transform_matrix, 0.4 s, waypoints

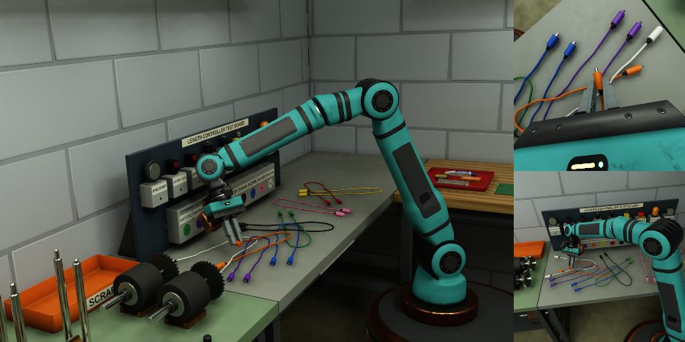R 409 629 60, -50 11 -86, 21 98 1, 13. Camera -694 1761 668, 64 -72 -25, -75 -65 -5
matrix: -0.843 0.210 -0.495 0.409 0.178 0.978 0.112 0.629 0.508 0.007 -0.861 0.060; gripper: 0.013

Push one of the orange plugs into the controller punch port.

matrix: -0.729 -0.528 -0.436 0.423 -0.454 0.849 -0.271 0.580 0.513 0.000 -0.858 0.070; gripper: 0.000
